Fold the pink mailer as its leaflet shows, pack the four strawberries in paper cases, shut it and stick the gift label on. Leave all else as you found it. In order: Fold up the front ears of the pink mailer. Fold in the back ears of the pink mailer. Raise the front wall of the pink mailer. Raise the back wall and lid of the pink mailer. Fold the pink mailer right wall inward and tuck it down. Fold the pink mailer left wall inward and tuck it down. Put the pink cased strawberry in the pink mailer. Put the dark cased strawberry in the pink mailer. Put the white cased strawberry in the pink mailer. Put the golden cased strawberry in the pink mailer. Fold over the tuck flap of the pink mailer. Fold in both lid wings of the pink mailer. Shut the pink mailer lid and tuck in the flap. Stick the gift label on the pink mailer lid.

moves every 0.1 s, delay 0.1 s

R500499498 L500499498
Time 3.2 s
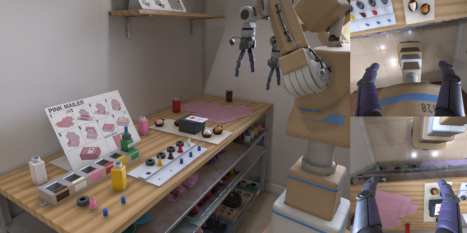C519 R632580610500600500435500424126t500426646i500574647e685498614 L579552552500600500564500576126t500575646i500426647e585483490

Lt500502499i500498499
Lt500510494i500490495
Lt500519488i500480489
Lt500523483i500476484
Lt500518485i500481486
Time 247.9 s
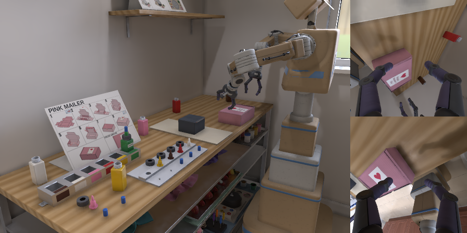C519 R628612703480596482593525526069t500457646i500543647e677524753 L571612636483577561430447547069t500543646i500458646e577540540

R501498500
hold
hold
hold
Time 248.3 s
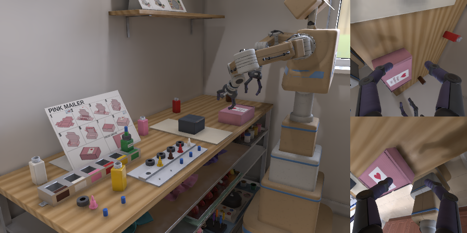C519 R628611704479596482593525526069t500457646i500543647e677524753 L571612636483577561430447547069t500543646i500458646e577540540

hold
hold
hold
hold
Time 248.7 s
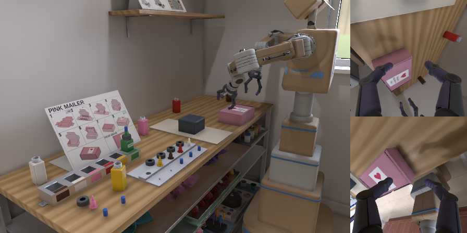C519 R628611704479596482593525526069t500457646i500543647e676524753 L571612636483577561430447547069t500543646i500458646e577540540

hold
hold
hold
hold
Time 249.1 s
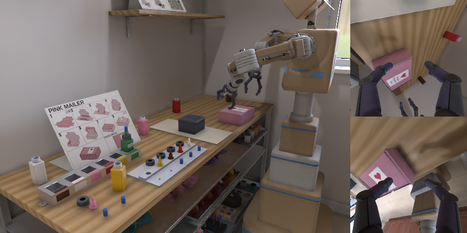C519 R628611704479596482593525526069t500457646i500543647e676524753 L571612636483577561430447547069t500543646i500458646e577540540

done
